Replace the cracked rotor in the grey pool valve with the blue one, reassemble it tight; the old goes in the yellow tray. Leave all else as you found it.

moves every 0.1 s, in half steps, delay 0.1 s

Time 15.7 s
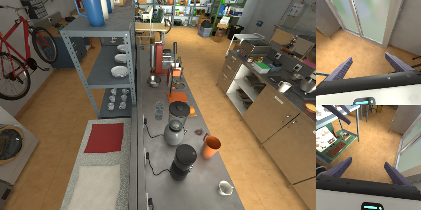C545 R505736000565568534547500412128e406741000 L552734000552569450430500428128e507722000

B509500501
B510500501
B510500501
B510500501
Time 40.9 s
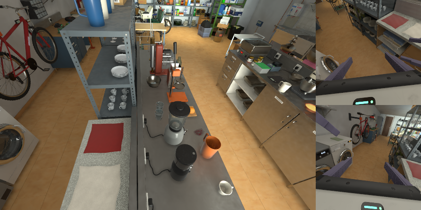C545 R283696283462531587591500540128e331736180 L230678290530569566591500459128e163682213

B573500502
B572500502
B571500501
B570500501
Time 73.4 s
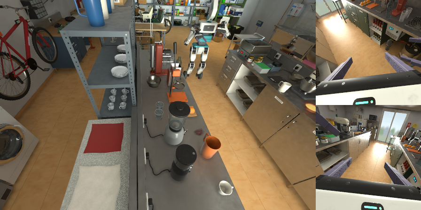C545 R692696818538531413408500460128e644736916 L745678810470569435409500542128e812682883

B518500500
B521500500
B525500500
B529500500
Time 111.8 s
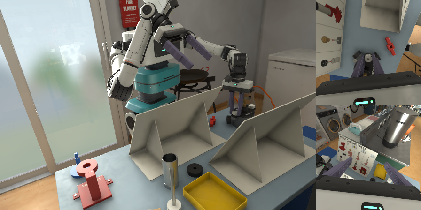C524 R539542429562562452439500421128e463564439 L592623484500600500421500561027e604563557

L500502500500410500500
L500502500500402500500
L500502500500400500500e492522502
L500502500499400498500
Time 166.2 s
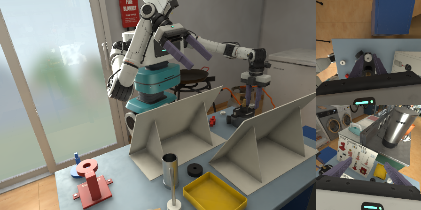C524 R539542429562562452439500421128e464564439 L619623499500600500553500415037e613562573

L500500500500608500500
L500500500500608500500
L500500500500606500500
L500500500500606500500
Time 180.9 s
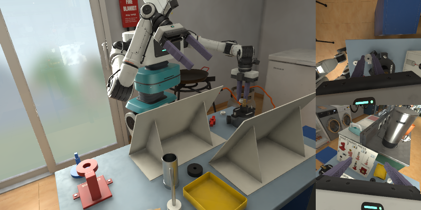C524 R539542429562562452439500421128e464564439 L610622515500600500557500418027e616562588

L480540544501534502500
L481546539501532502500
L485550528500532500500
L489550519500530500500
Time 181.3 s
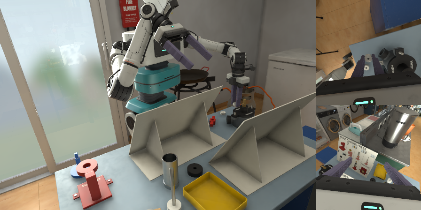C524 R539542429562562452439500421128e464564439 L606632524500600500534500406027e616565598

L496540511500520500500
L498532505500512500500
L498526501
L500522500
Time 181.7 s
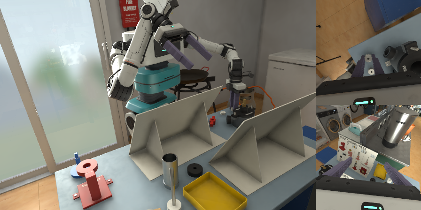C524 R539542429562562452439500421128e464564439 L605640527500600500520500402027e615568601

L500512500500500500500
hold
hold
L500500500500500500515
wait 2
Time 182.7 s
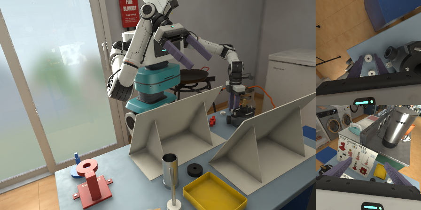C524 R539542429562562452439500421128e464564439 L605642526500600500520500402042e614569600

R561524528500492500460e497482495 L504468500501508493500
R577532537500488500461e501476493 L508476503503516487500
R582540542501486502500e508476494 L514480502503522483500
R579544545503486501500e525494501 L520480504503526479500
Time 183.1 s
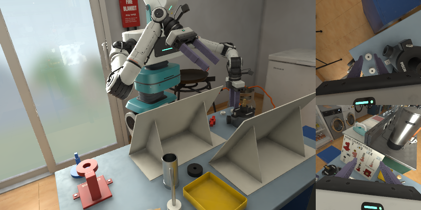C524 R552547435565562456444500417088e464560438 L606636527505600501514500401042e615566600

R577546551502484499500 L521478505501528479500
R575548552500484500500 L522478504500528478500
R572552553501486502500 L524478504498528479500
R566556556501486502500 L522478504498526479500
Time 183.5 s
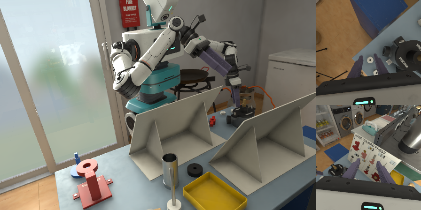C524 R569558445568563463453500412064e472561440 L610631527522598499493500400042e616563601

R561558559500486500500 L522478504495526478500
R555560560502486499500 L523478502495528478500
R551560562502486499500 L522480500494528479500
R548564563501486502500 L522480500492528479500
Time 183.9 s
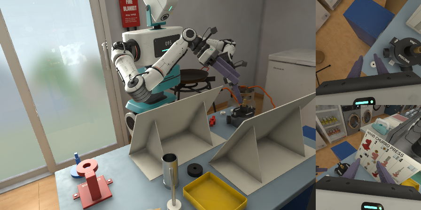C524 R583571458571564471463500407064e481568445 L615626528537592490472501404042e616561606

R542566566501486502500 L521478501490528480500
R536566567500486500500 L521478501490528480500
R531568567500486500500 L520478499490526480500
R527570567501486502500 L517478498488524481500
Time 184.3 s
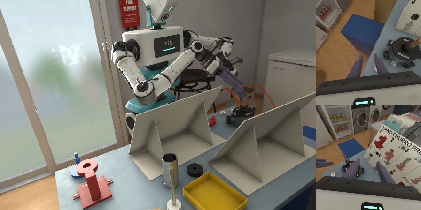C524 R593586473573565479473500404064e487575450 L620621528547584474451500413042e615558616

R523570567501486502500 L513482500491520487500
R516564563501488502500 L507488501494514492500
R511550548501490502500 L504494498496508496500
R508534534500492500500
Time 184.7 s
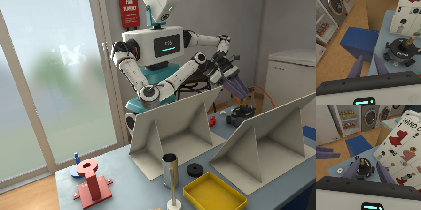C524 R598601487574566487482500402064e490582457 L623617528551577461439501421042e613555625

R502518517 L500500500
R500506504
hold
hold
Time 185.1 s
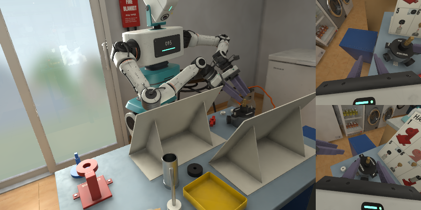C524 R599606492574566489486500401064e490585459 L623617528551576460438500422042e613555626

R508516498
R519532497
R526542498
R525544496
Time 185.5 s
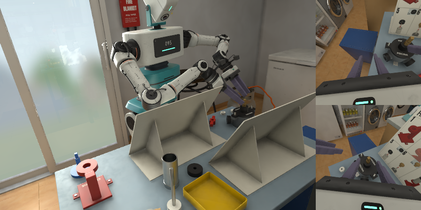C524 R602610492574566489486500401064e491586460 L623617528551576460438500422042e613555626

R521538496
R519530497
R517526498
R513524498502500499467
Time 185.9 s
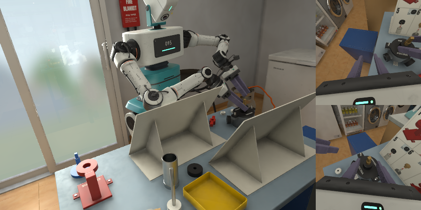C524 R606619491574566489486500401064e492588463 L623617528551576460438500422042e613555626

R508514498
R504506500500500500500
hold
hold
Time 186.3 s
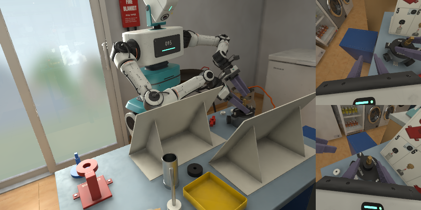C524 R608622491574566489486500401058e492589464 L623617528551576460438500422042e613555626

hold
hold
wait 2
R500478500
R500456500
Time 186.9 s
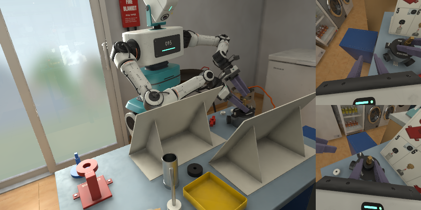C524 R608621491574566489486500401039e492589464 L623617528551576460438500422042e613555626

R500444500
R500442500
R500440500
R500440500
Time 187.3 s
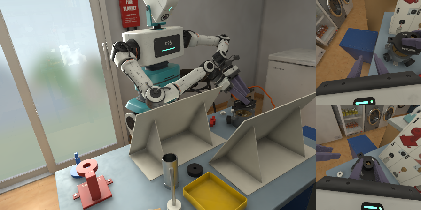C524 R608609491574566490486500401039e495585462 L623617528551576460438500422042e613555626

R499434498500502500500
R496426496500506500500
R492412493500508500500
R487398488500512500500 L499498498501500502504
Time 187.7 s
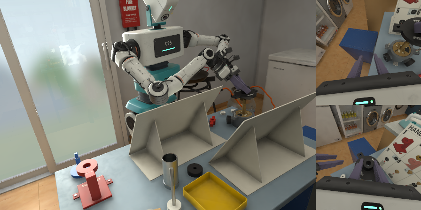C524 R607593490574567488483500401039e499578461 L623617528551576460438500422042e613555626

R477396480500512500500 L495490489504502504500
R466400472500512500500 L489480479510506511500e512486471
R452412459500512500500 L483472466515510517500e518482455
R441426449499512498500e476452461 L478464455519514520500e520482441
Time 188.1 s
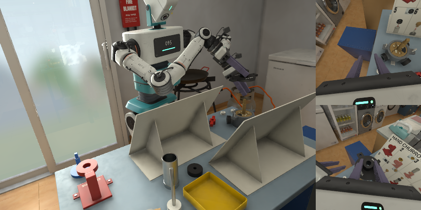C524 R601570485572566481474501403039e504567458 L622614525545581463435501424046e614554622

R430446441499512498500e454454449 L474462448520516521500e519482427
R422462434500512500500e442464451 L473462446522516522500
R416476430501512502500e425470448 L470468446522516522500
R413486430501512502500e416480453 L469472444522516522500
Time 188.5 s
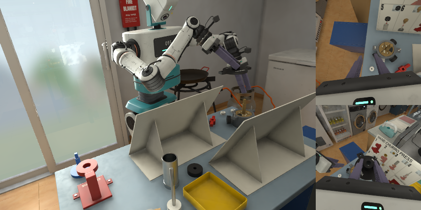C524 R585559472571566474465501406039e494558448 L616606513527592472426501432046e618550607

R413494430500512500500e412496464 L470478441523516520500
R413498430500514500500 L470484441524516517500
R413498430501514502500 L470492441524514517500
R413494430499512503500 L474498444523512515500
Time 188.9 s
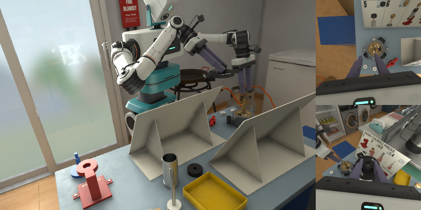C524 R565558456568566468456501410039e475556440 L609601500509599488418501442046e618546584

R417486432498512501500 L480502456517510512500
R421480437500512500500 L486502471511508508500
R438478453500508500500 L494502487
R460480469500506500500
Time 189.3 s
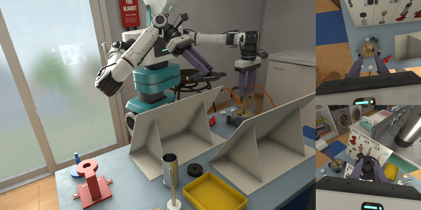C524 R547554442565566462449501414039e455556437 L605602491500600500414500448046e613544566

R481490485 L503502501500500500500
R495496494
L500500500
hold
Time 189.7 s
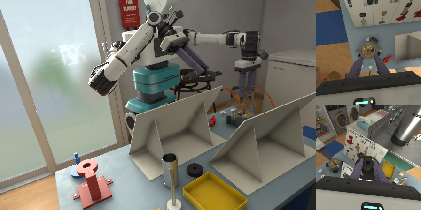C524 R543552439564566461447501415039e449555437 L605602491500600500414500448046e612545565

L500502500
R501500502 L500520500
L500542500
L500554500
L500556500
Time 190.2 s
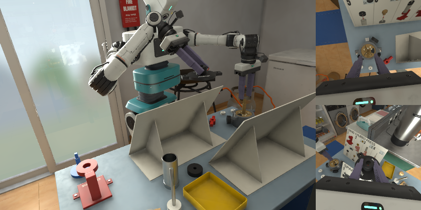C524 R543552439564566461447501415039e449555437 L605605491500600500414500448046e612547565

L502550499
L499540498
L500532500
L500528500499500498466
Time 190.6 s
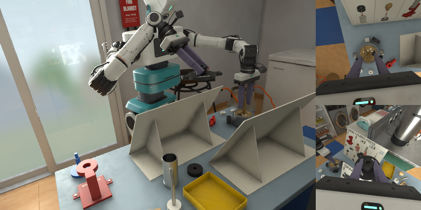C524 R544552439564566461447501415039e449555437 L605617491500600501414500448046e612552566

L500518500
L500508500
hold
hold
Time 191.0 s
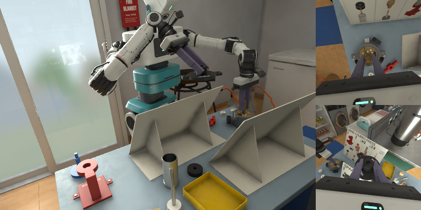C524 R544552439564566461447501415039e449555437 L605622491501600500414501448017e612554566

hold
hold
L500480500
L500460500
L500448500
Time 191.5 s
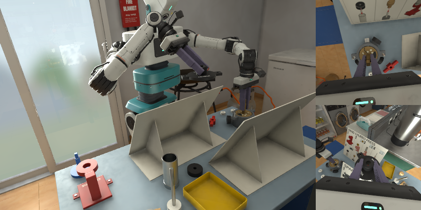C524 R544552439564566461447501415039e449555437 L605620491501600500414501448017e612553566

L500442500497500499500
L503430501488498495500
L506416504481496489500
L510406506475496486500
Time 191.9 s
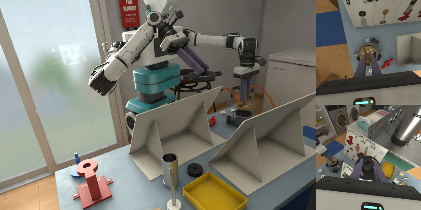C524 R544552439564566461447501415039e449555437 L605607491503600496415500448017e613547568

L511398508473496482500
L511396508472498480500
L512396510472498480500
L513396512471496483500
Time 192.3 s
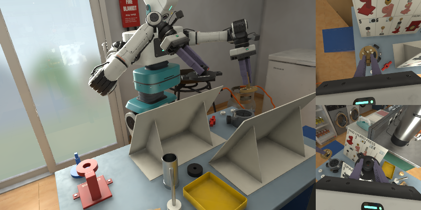C524 R544552439564566461447501415039e449555437 L608585493517596476416501446017e617539579

L513394512471496483500
L512396510473496482500
L510402511475496481500
L508424507479498486500
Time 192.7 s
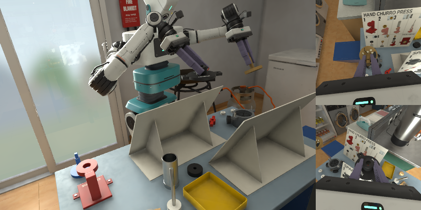C524 R544552439564566461447501415039e449555437 L610561495530585456418500443017e618532588

L505448506487500491500
L504472503
L502492499499500498500
hold
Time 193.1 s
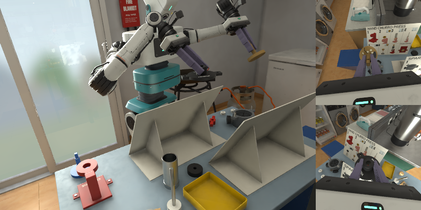C524 R544552439564566461447501415039e449555437 L612549497537577448418500442017e618529592

hold
hold
B500500496
B500500490
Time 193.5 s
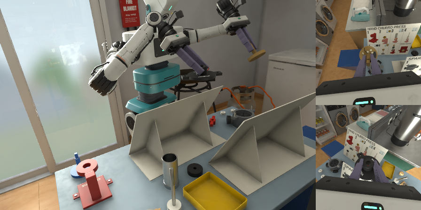C524 R543552439564566461447501415039e449555437 L612549496537577448418501443017e618529592

B500500482
B500500474
R497498499 B500500467
L497500499 B500500461
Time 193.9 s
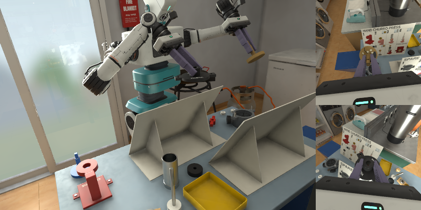C524 R535552436561566457442501419039e442555439 L607549489534577445415501448017e619529585

B500500455
B500500448
R498500501 L500498500 B500500442
R497500499 B500500438
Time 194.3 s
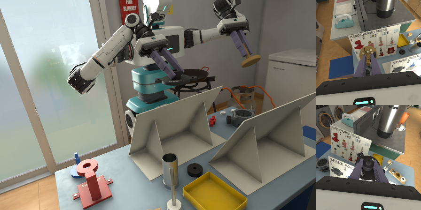C524 R515552430554566448430501428039e425554447 L594549472525577441408501461017e621529567

B500500434
B500500429
B500500425
L497500499 B500500423
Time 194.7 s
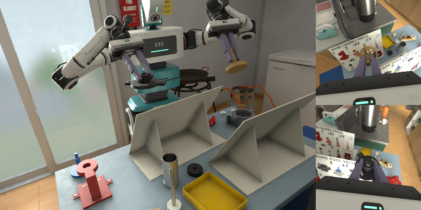C524 R486552428542566438417501445039e402555463 L572549452512577437402501482017e619529540

B500500421
L500498500498500501500 B500500420
R498500501501502502500 L501498502 B500500419
B500500419
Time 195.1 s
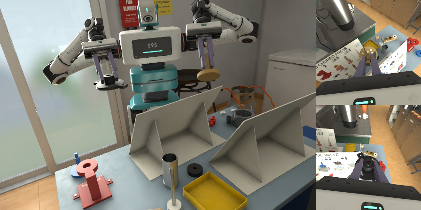C524 R457552432527566430407501464039e380555487 L546549436498577436400500503017e609529509

R501498502 B500500420
B500500421
B500500423
B500500426
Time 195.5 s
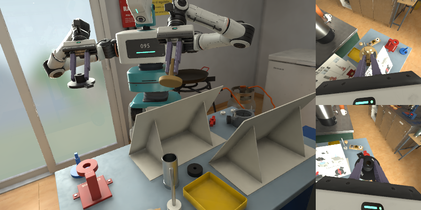C524 R421552446506567426400500492039e365554517 L508549426480576439405500531017e591529481

B500500429
B500500433
B500500438
B500500443
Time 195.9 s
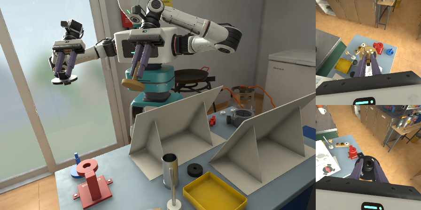C524 R397552464490567426401500514039e357554545 L478549425467576444414500551017e570529460

R502500499 B500500448
B500500454
B500500461
R502498499 L502500499 B500500468
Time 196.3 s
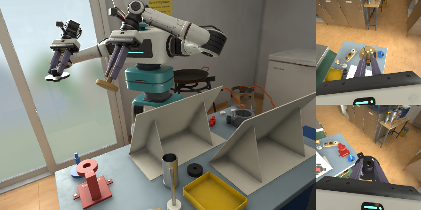C524 R383553479478567429404500529039e356554567 L456549429459576450423500564017e552529448

B500500474
B500500481
L503498501 B500500489
R501500497498498501500
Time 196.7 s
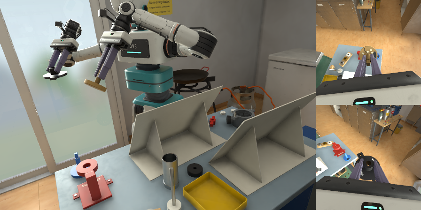C524 R377552487473567430407500536039e357554578 L447549431456576453428500569017e542529444

hold
R500498500500500500500 L502500499
hold
hold
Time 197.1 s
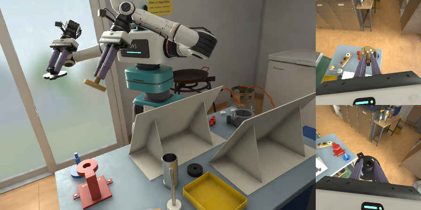C524 R377552487474566430407500536039e357554579 L447549431455576453428500569017e542529443

L504500498
L519502488504502498500
L539502476506506495500
L563504461509508491500
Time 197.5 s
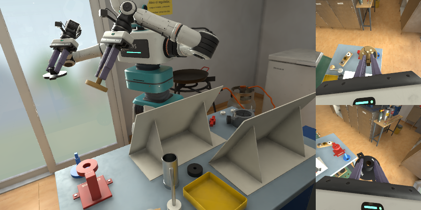C524 R377552487474566430407500536039e357554579 L450549429456578455429500570017e544530443

L580506451510510488500
L587506445510512488500
L588506447510512488500
L588508447510510488500
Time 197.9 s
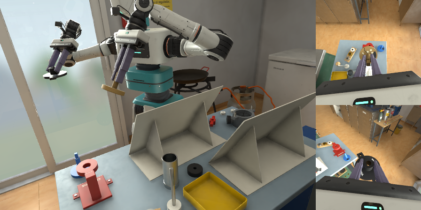C524 R377552487474566430407500536039e357554579 L468550418459584465435500576017e557533446

L588508444509510487500
L588506444508512485500
L589506446508512485500
L588506447509512487500
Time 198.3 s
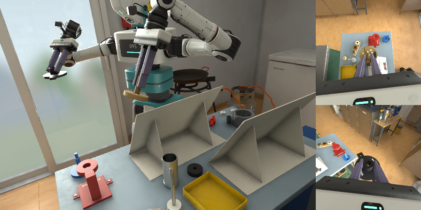C524 R377552487474566430407500536039e357554579 L485552408464590474441500581017e566534450

L588506444509510487500
L588514444508510485500
L588524447507510483500
L584536449506508481500
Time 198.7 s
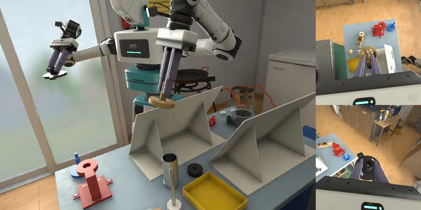C524 R377552487474566430407500536039e357554579 L507555394473595486449498586017e566534450

L579548451506506481500
L572562457508506480500
L565574460508504480500
L555584468508502480500
